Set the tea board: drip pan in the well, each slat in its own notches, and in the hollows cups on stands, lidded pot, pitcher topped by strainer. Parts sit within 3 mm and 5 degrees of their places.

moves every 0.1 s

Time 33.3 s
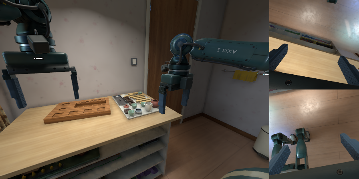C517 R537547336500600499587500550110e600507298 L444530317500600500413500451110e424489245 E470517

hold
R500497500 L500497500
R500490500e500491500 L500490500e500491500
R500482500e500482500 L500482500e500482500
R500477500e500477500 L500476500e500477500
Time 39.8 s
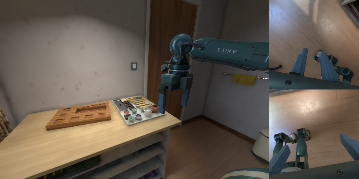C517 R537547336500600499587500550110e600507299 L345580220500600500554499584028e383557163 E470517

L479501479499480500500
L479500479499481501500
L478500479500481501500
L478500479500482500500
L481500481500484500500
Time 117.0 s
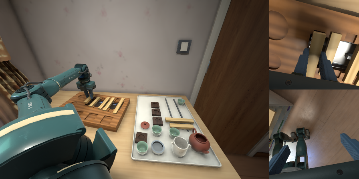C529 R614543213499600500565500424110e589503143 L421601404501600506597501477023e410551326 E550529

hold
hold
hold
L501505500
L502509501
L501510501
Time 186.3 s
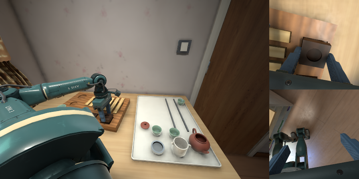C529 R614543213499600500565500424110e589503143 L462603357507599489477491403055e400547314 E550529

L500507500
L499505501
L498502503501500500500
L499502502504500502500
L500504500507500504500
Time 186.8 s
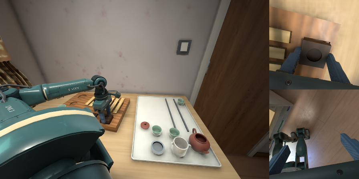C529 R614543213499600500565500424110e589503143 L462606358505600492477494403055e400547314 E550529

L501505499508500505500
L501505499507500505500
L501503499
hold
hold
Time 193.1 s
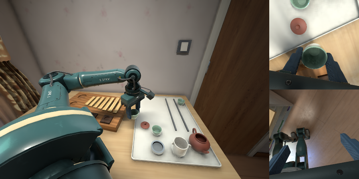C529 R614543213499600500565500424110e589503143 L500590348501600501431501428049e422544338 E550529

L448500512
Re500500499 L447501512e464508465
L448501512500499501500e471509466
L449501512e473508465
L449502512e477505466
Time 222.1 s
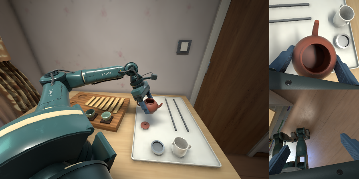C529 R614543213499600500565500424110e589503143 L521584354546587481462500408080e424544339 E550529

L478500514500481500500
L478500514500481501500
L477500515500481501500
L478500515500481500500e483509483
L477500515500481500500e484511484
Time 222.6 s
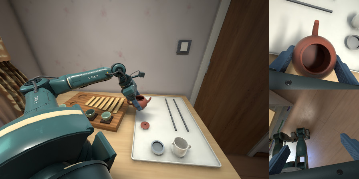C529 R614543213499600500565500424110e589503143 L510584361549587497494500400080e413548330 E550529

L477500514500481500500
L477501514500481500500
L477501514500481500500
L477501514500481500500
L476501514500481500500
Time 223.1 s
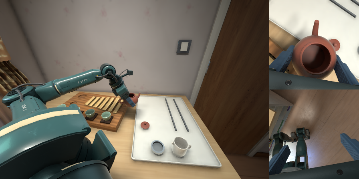C529 R614543213499600500565500424110e589503143 L497584369548587515529500404080e406551322 E550529

L477500514501481501500e493507489
L477500514500481501500
L477500514500481500500
L475501514500481500500
L476501514501481500500
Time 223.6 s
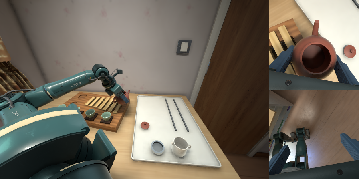C529 R614543213499600500565500424110e589503143 L483585378538587532564500423080e403554316 E550529

L476501514500481500500
L475501513500481500500
L474501513500481500500e497504494
L475501513500481500500
L475501514500481500500
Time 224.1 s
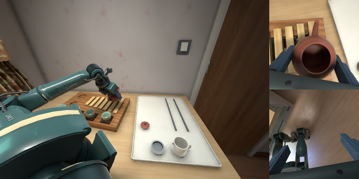C529 R614543213499600500565500424110e589503143 L470585385525587543587500450080e400555313 E550529

L475501513501481501500
L475501513501481501500
L474501513500481500500
L474501513500481500500e501502501
L474502513500481500500
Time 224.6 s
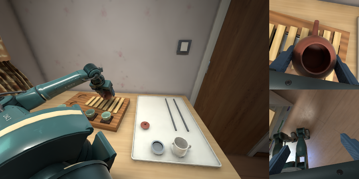C529 R614543213499600500565500424110e589503143 L456586392508586550599500484080e400554312 E550529

L474502513500481500500
L473501512500481500500
L473501512501481501500
L473502512500481501500
L473502512500481500500e503500505
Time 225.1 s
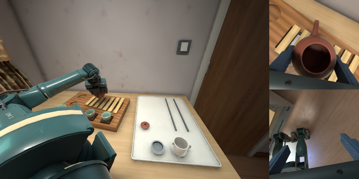C529 R614543213499600500565500424110e589503143 L442587399490586549598501520080e401553314 E550529

L473501513501481500500e505501508
L473502513501481500500
L472503512500480500500
L471502512500481500500
L471503513500481501500
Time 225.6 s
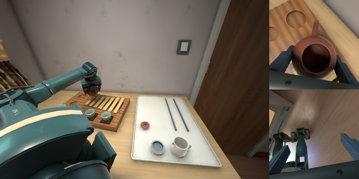C529 R614543213499600500565500424110e589503143 L426589406473586543584500553080e403552318 E550529

L471503513500481501500
L470503513500481500500
L469504513501481500500
L469504513501481501500
L469505513500482501500
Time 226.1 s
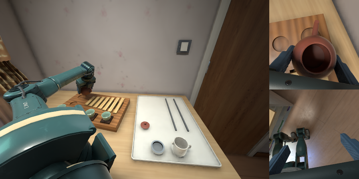C529 R614542213499600500565500424110e589503143 L410591414460586530560500580080e408549325 E550529

L470506514500482500500
L474508512501485500500
L481510508501490500500
L489508504501494501500
L496504502
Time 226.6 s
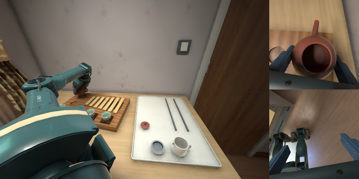C529 R614543213499600500565500424110e589503143 L398596419453586520539500592080e415547332 E550529

hold
hold
hold
L501504500500501499500
L502508500499501498500
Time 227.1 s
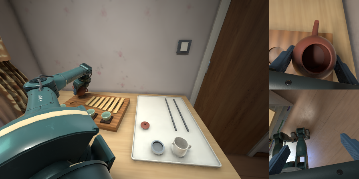C529 R614543213499600500565500424110e589503143 L398597419454586521540499592080e416547333 E550529

L501512500
L501513500
L500514499
L500512500
L500508500
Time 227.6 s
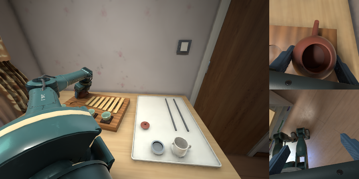C529 R614543213499600500565500424110e589503143 L399604419455587520540500592080e417547333 E550529

L500502500
hold
hold
L500500500500500500514
hold
hold
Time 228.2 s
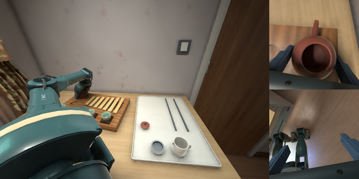C529 R614543213499600500565500424110e589503143 L399604419455587520540500592086e417547333 E550529

hold
L500495500
L500487500
L500476500
L500467500
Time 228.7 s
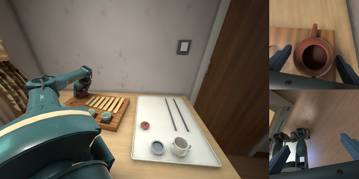C529 R614543213499600500565500424110e589503143 L399599419455587520540500592094e416547333 E550529

L510467494500501500500
L527478485500504500500e489506488
L540489478500506499460e486509486
L546497475499507499460e488507487
L549500473499508499460e491504490
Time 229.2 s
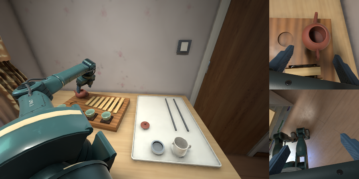C529 R614542213499600500565500424110e589503143 L413588411457587524547499588081e410549327 E550529

L550502472498508498460e494504493
L550503473498508498460
L551504472498509498467
L550505472498509498500
L551505472498510498500
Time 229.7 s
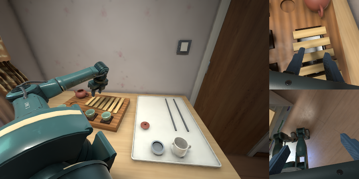C529 R614543213499600500565500424110e589503143 L440589396463589529560499580036e409550325 E550529

L550505473498510498500
L551505472498510498500
L550506472498509498500
L550506472498509498500
L550506473498509499500
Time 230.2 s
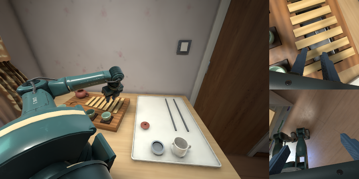C529 R614543213499600500565500424110e589503143 L463591383470590532572499569030e414547331 E550529

L550506473498510499500
L549506473498510499500
L549506472498509498500
Re500500500 L549507472498508498500e534490522
L549508473498508499500e538487521
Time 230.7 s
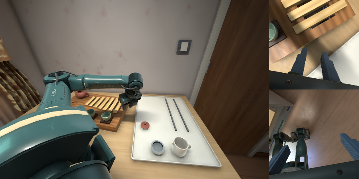C529 R614543213499600500565500424110e589503143 L490595368478591534583499556030e429543342 E550529

L548508474498508499500
L546510474498508499500
L539511478499506499500
L528512484499504499500
L517510490
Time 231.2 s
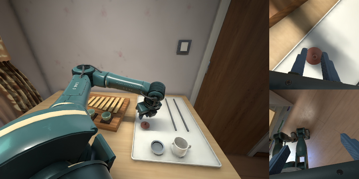C529 R614543213499600500565500424110e589503143 L515600354483592534590500544030e450539350 E550529

hold
hold
hold
hold
L500511501500501500500
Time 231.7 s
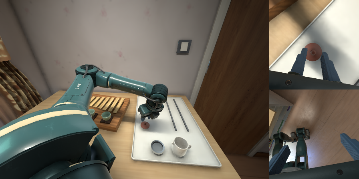C529 R614543213499600500565500424110e589503143 L516602353484593534590500543030e452540351 E550529

L500522501
L500523501
L500517500
L499509500
L500503500
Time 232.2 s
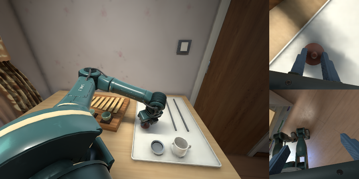C529 R614543213499600500565500424110e589503143 L516611353484593534590500543030e453543351 E550529

hold
L500500500500500500476
hold
hold
hold
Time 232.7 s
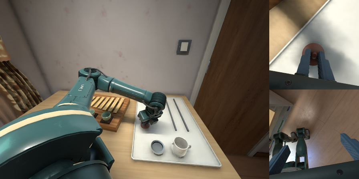C529 R614543213499600500565500424110e589503143 L516611353484593534590500543014e453543351 E550529

hold
hold
L500498500
L500492500
L499485500
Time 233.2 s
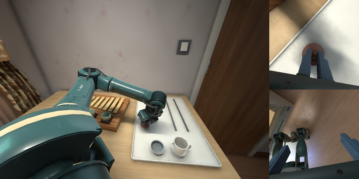C529 R614543213499600500565500424110e589503143 L516609353484593534590500543013e453543351 E550529

L491482505
L481482511
L469483517
L460484522
L456485524
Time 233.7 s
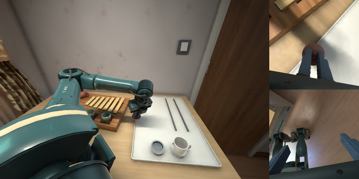C529 R614543213499600500565500424110e589503143 L501599361485593534590499543013e437542346 E550529

L455486526
L455488525
L454489526
L453489526500499501500
L454490526
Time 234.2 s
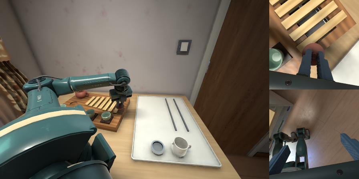C529 R614543213499600500565500424110e589503143 L477593376484593534590500543013e416547333 E550529

L454490526e477512476
L455491525e481513479
L454491526
L453492526
L453492526501499500500
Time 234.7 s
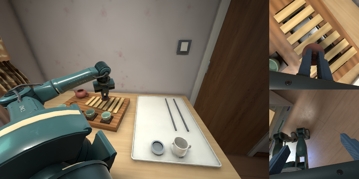C529 R614542213499600500565500424110e589503143 L454588388484593534590500543013e406551322 E550529

L454492526e495505492
L454492526e497504495
L454493527e498502497
L453494526
L453494526
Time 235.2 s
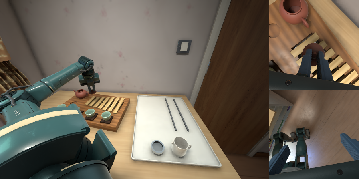C529 R614543213499600500565500424110e589503143 L426584404484593534590499544013e404553319 E550529

L454494526
L454495527500499501500e508496511
L456498526e511497515
L458500524
L469505518
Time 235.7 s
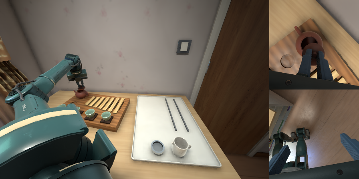C529 R614543213499600500565500424110e589503143 L403583417484593533589500545013e408550325 E550529

L482508511
L493506506
hold
hold
L500500500
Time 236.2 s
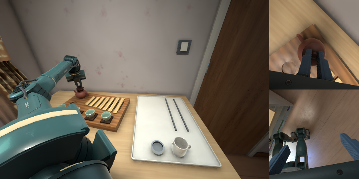C529 R614543213499600500565500424110e589503143 L400585419483593534589500545013e410549327 E550529

L500501500
L500504500501500500500
L500507499
L500510499
L501511500
